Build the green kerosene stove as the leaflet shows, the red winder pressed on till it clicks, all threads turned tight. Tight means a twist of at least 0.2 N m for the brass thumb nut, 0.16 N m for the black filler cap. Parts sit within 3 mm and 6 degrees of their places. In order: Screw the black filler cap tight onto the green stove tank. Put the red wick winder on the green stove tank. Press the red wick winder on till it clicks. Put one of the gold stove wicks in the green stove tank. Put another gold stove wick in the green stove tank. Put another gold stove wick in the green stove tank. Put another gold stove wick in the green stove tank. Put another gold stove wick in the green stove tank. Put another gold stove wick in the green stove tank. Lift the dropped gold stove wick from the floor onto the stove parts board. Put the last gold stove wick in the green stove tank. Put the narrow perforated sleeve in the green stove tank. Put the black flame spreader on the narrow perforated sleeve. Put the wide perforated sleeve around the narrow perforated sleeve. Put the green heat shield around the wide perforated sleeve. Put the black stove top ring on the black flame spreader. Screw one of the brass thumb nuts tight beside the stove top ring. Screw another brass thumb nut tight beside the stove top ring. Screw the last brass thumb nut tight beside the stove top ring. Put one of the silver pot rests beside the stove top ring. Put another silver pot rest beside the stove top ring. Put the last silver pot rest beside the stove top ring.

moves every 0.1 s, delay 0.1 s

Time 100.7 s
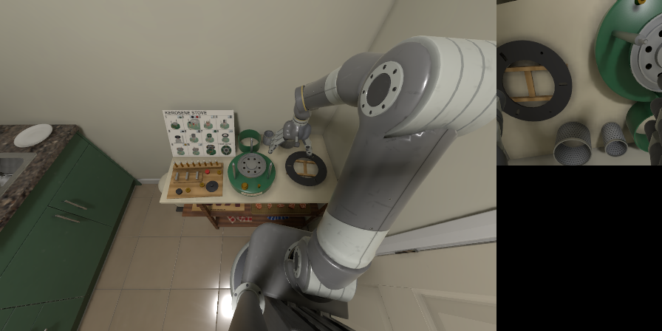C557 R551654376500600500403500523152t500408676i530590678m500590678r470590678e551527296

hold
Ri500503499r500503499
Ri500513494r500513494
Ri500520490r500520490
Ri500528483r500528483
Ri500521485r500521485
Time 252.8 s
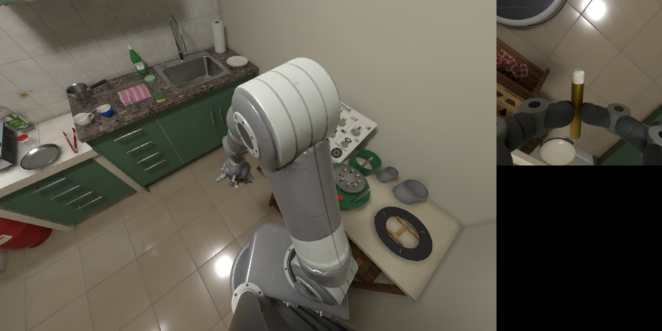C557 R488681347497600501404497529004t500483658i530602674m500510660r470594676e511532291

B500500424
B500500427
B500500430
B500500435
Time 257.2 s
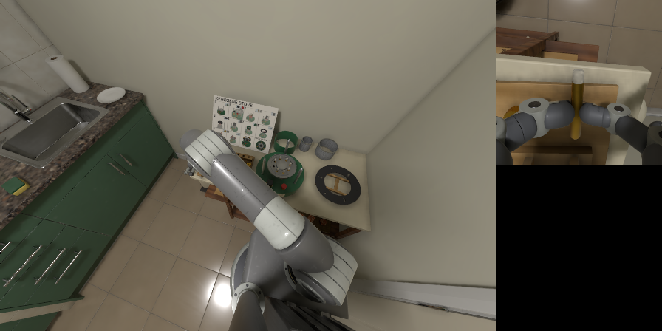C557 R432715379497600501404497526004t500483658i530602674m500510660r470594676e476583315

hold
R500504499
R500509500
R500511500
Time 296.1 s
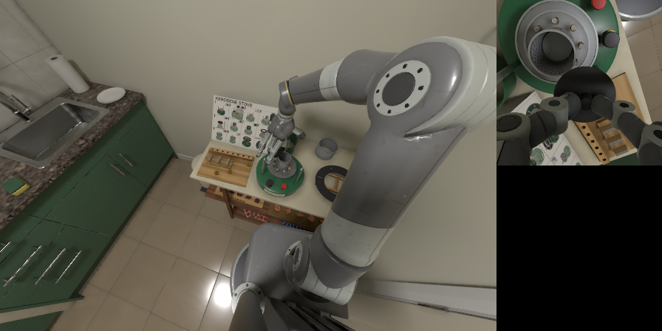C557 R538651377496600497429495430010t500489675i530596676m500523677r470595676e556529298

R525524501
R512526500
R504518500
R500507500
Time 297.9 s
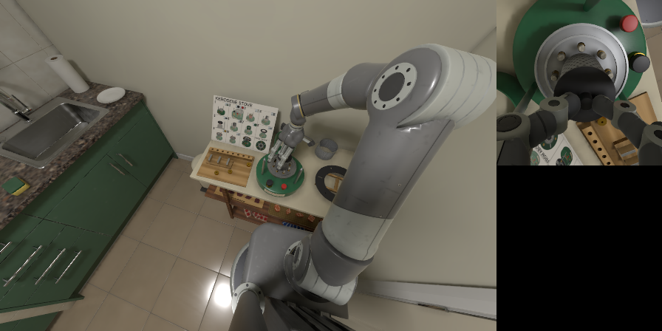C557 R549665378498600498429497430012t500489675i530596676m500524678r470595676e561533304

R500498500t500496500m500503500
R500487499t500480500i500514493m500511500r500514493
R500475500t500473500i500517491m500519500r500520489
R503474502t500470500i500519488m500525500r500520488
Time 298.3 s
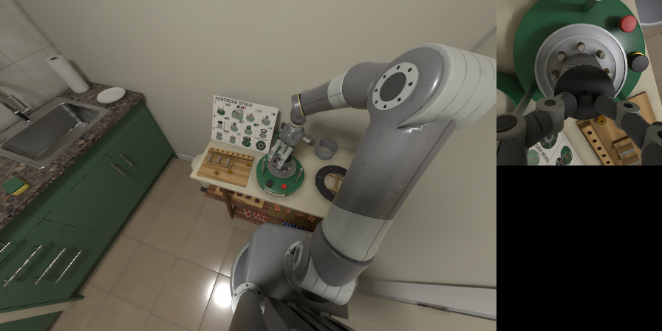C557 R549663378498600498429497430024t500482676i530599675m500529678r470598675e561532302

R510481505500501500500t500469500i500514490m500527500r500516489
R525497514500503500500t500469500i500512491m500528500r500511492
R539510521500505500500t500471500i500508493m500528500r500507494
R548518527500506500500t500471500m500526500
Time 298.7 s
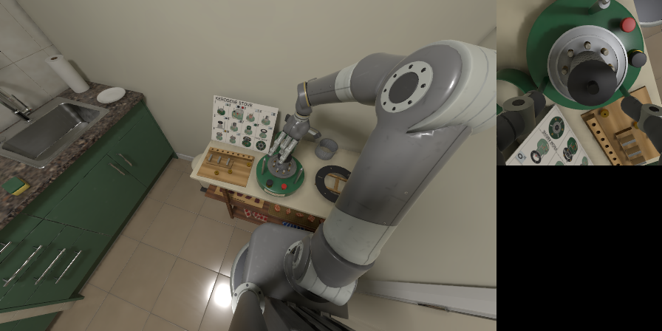C557 R554655381498600498428497431091t500447676i530620661m500561679r470621660e562531301

R553520529500507500500t500478500i500503497m500520499r500502498
R555520529500507499500t500485500m500509499r500503497
R555520530501507499500i500505496m500500499
R554520530501507499500t500494499i500505496m500496500r500504496
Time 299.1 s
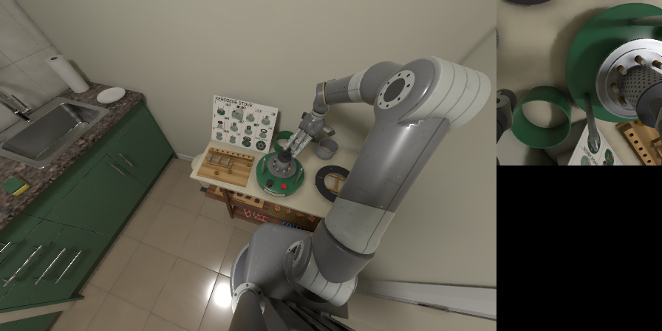C557 R577663393498600498421497439147t500418677i530621660m500589678r470622660e572541312

R555520530501507499500t500496499i500503497
R555520530501507499500t500498499i500500499
R555520530502507499500i500501499
R553520530502506499500i500503497
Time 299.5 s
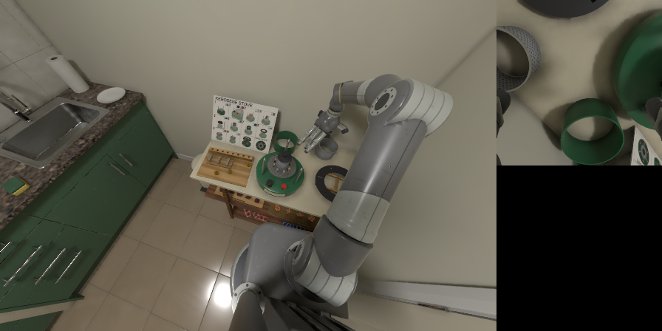C557 R601672406498600498415497448148t500413676i530623659m500585678r470622660e583557323

R551520528501506499500
R545528525501506499500
R536536521501505499500
R522536514
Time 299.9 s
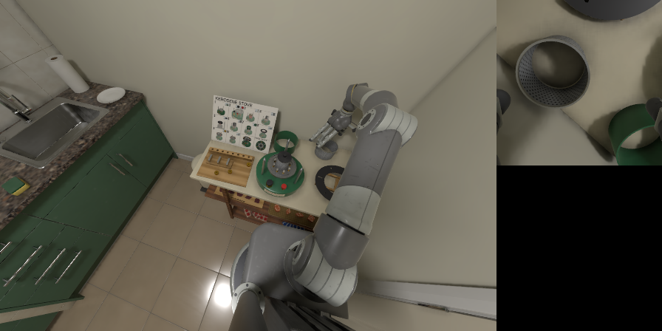C557 R623682418498600498410497456148t500413676i530622659m500585678r470622660e591580333

R509530507502501499500
R502517502
R500505501501500499500
hold
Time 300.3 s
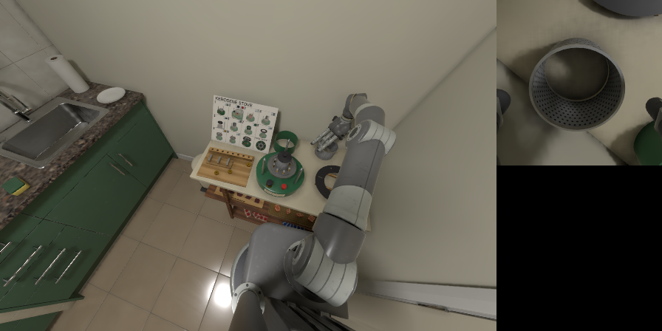C557 R630695422498600499409498459148t500413676i530622659m500585678r470622660e593595336

hold
R500509500t500504500i500503498m500497500r500503497
R500518500t500505500m500495500
R499521500t500505500
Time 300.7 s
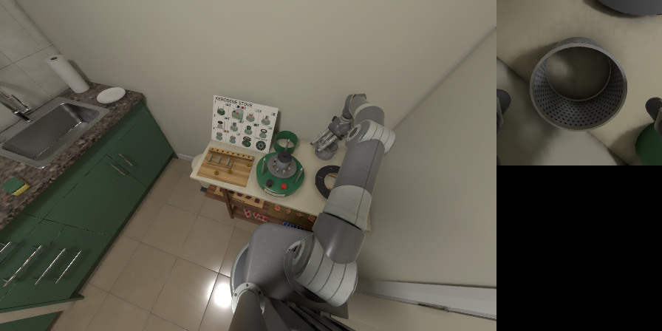C557 R630696422499600500409499458146t500414676i530623659m500584678r470622660e593595337

R499518501t500504500m500496500
R499513500m500496500
R500509500t500502500m500496500
R501504500t500502500m500496500
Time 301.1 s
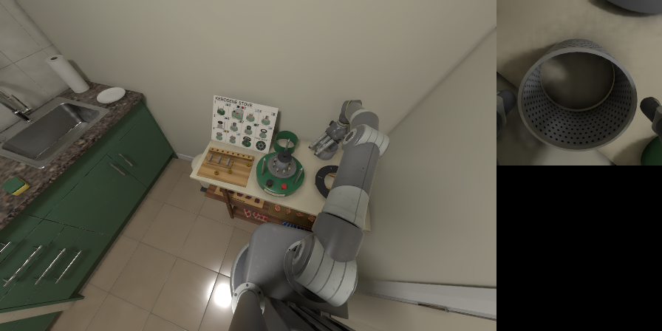C557 R629704422499600499409499458135t500420676i530624657m500578678r470621660e593601338

Rt500503500m500496500
Rt500503500m500496500
Rt500503500m500496500
Rt500503500m500496500
Rt500503500m500496500
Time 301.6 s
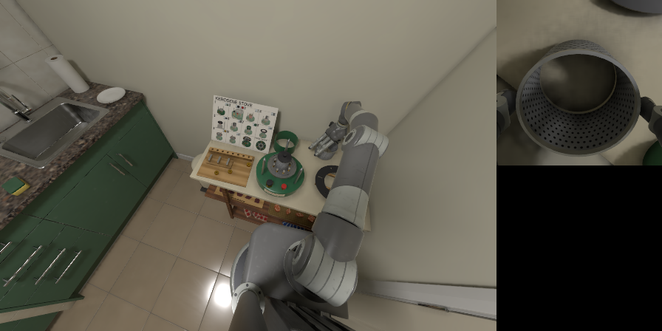C557 R629705422499600500409499458124t500424676i530624657m500571678r470621660e593601338

Rt500503500m500495500
Rt500503500m500495500
Rt500504500m500501500
Rt500501500m500496500
Rt500507501i500495504m500486501r500501499
Rt500513501i500493506m500475500r500497503
Rt500517501i500492506m500473500r500493505
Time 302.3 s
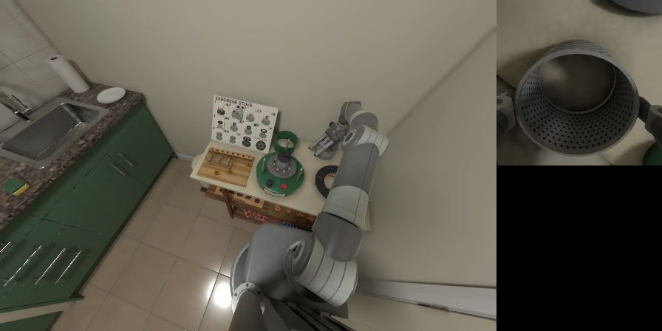C557 R629705422499600500409499458115t500428676i530622659m500566678r470620661e593601338

Rt500519501i500492506m500473499r500492506
Ri500492506m500472499r500492506
Ri500492505r500492505
R500497500i500492505r500493504
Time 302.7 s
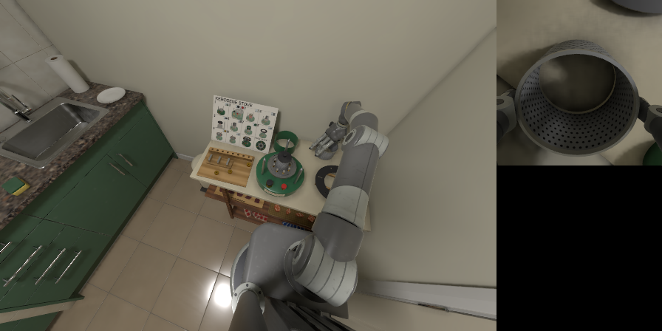C557 R629705422499600500409499458113t500429676i530612666m500565678r470611668e593601338

R500486500i500492505
R498473499i500492505r500494503
R492462495500499500500i500492505r500493504
R483457490500498500500i500491504r500493504
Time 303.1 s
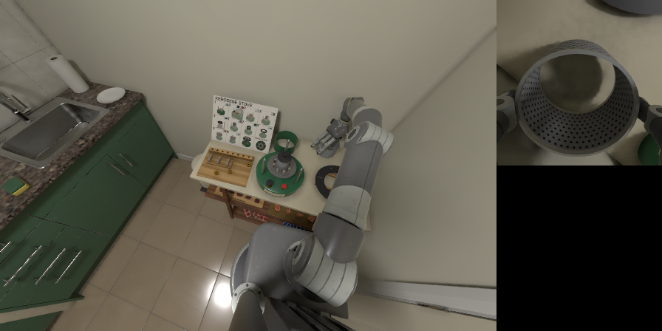C557 R629698422499600500409499458113t500429676i530603672m500565678r470603672e593597337

R471459484500496500500
R462465479499495500500
R457467476499495500500
R454465475499495500500
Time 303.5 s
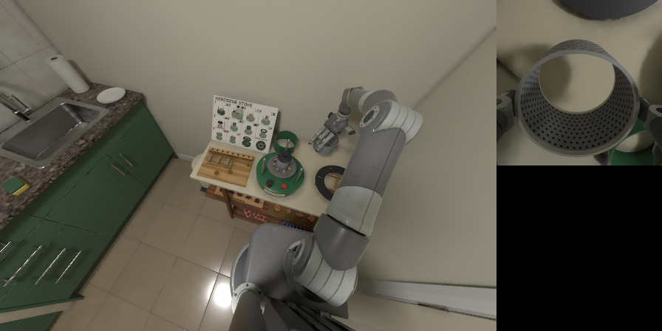C557 R615681414500600500412500453113t500429676i530595676m500565678r470598675e589573330

R452463473499494501500
R451462473499494501500
R452463473499494501500
R453463474499494501500
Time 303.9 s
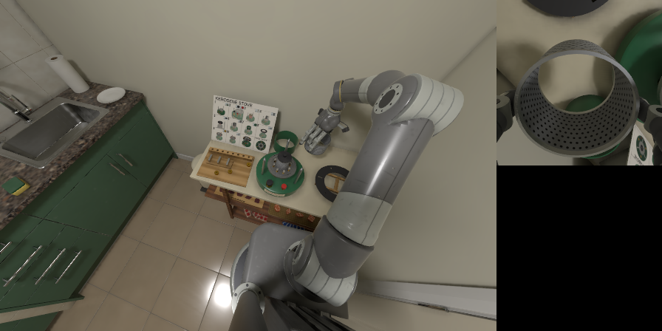C557 R594665403500600500416500445113t500429676i530595676m500565678r470598676e580551319

R453463474499494500500
R452463474499494500500
R451463474499494501500
R452463474499494501500
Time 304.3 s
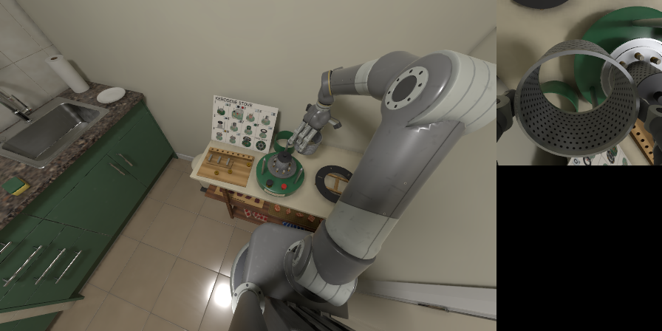C557 R573649391500600501422500438113t500429676i530595676m500565678r470598676e569536305

R453470474498494501500
R454480475498494501500
R463501481499495500500
R473524486
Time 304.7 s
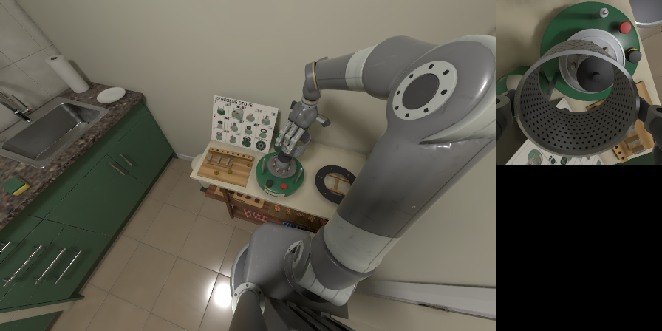C557 R553638380500600500428500431113t500429676i530595676m500565678r470598676e559526292

R485544492499499501500
R494557497
R499552500500499501500
R500538500
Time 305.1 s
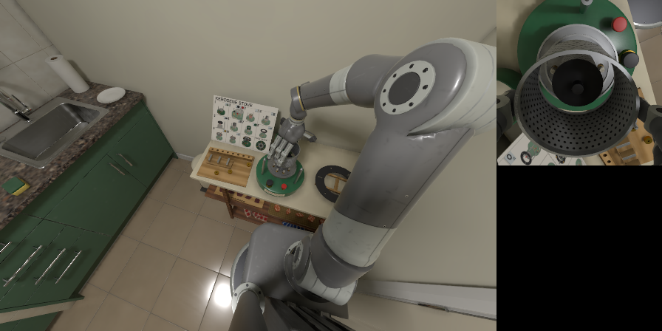C557 R547659376499600498429498430113t500429676i530595676m500565678r470598676e559529297

R500521499
R500507500
hold
hold
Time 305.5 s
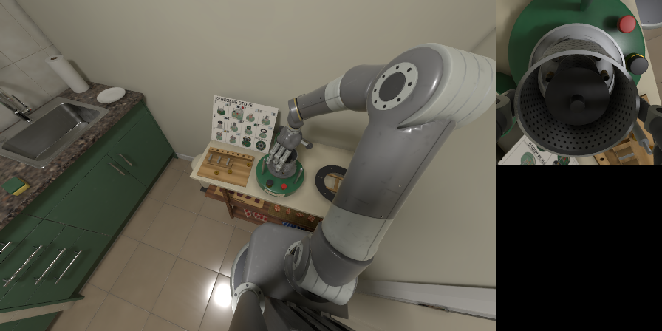C557 R547667377499600499430499429113t500429676i530595676m500565678r470598676e561533304

hold
hold
R500504500
R500508500
R499510500499500500500
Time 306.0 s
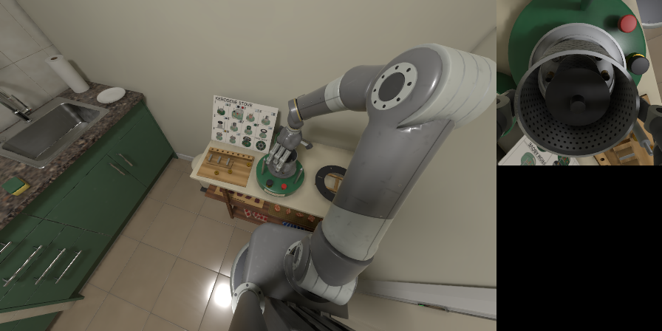C557 R547668377499600499429499429113t500429676i530595676m500565678r470598676e561533304

R499511500
R500513500
R500512499
R500507499
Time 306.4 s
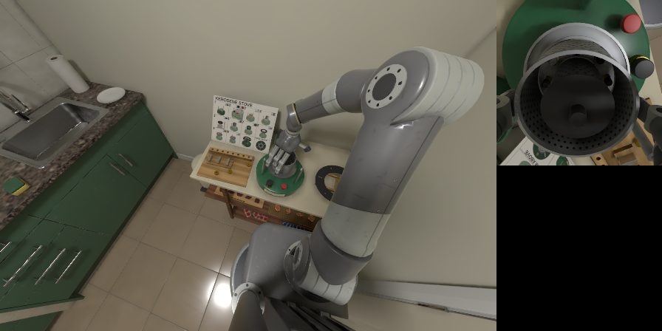C557 R547673377499600498429498429113t500429676i530595676m500565678r470598676e562535307

hold
hold
R500499500t500514501m500479500r500499500
R500498500t500505501m500493501
Rt500499500m500501500r500501500
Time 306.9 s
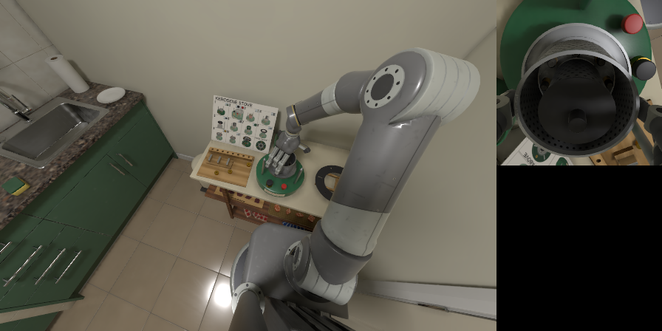C557 R547674376499600498429498429114t500428676i530595676m500565678r470596676e562536308

R500499500t500498500m500502500r500501500
Rt500497500m500503500
R500498500t500496501m500504500
R500487500t500486501i500513493m500517500r500513492e496494493
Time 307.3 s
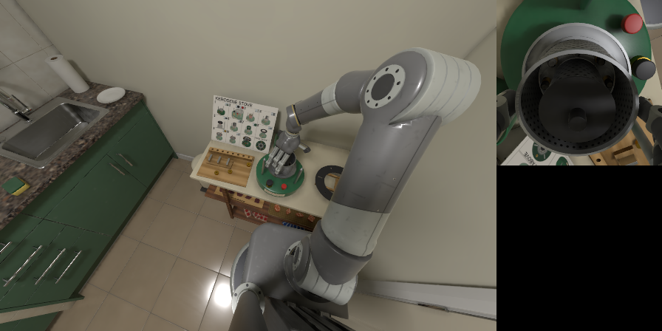C557 R547674377499600498429498429120t500425676i530595676m500568678r470598676e562536308

R500476500t500485501i500520489m500522500r500520487e494490486
R500468501t500488500r500520487
R501468504t500494499i500516489r500514489
R505480515499501500500t500497499i500511492r500508493
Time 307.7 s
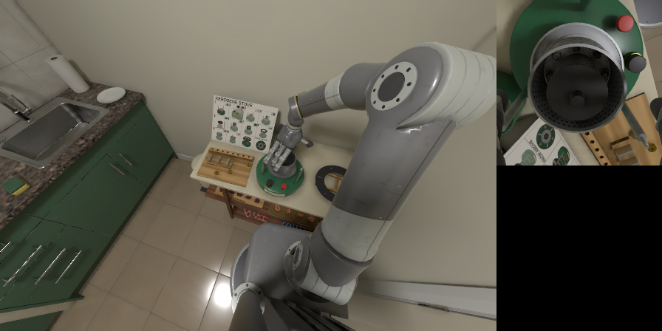C557 R547663377499600499430498429152t500410677i530613666m500591678r470618663e560532303

R508496528498503499500i500509493r500504496
R512507544497504498500r500503497
R514512555497504498500r500506495
R516514559498504497500i500501499r500503497
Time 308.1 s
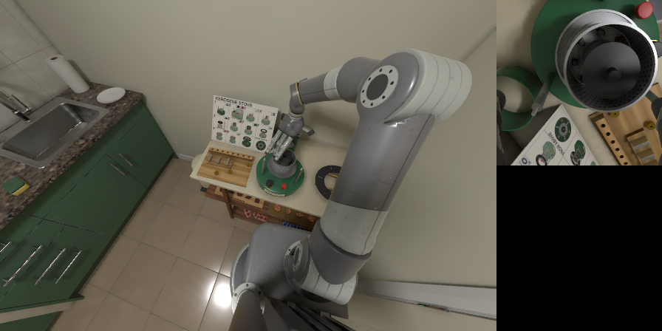C557 R551661392500600495426497432152t500408676i530624658m500591678r470619662e561537310

R516513558498504497500r500505496
R514513553498504497500r500503497
R513513549499503497500
R512517544500503497500
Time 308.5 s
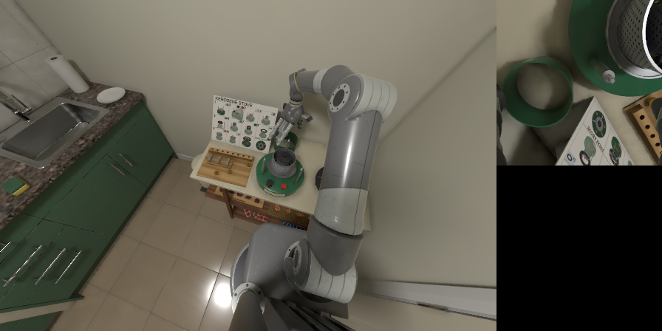C557 R558667416504599490422497437152t500408676i530624657m500591678r470623658e562556330

R510522537500503497500r500501499
R509527533500502498500
R508536528500501498500
R506548522500501499500
